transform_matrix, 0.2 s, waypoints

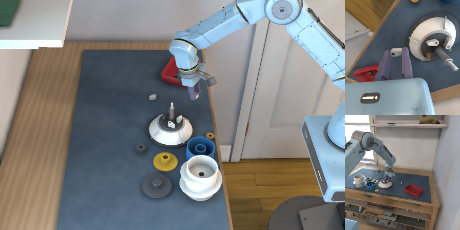R 578 -129 124, -21 13 -97, 52 85 0, 25. Base. Camera 732 1052 1158, -5 -72 -69, -100 4 4
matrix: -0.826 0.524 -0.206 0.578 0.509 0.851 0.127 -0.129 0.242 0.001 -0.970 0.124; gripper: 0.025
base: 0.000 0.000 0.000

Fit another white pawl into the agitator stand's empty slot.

matrix: -0.813 0.547 -0.202 0.608 0.530 0.837 0.133 -0.114 0.242 0.001 -0.970 0.161; gripper: 0.000
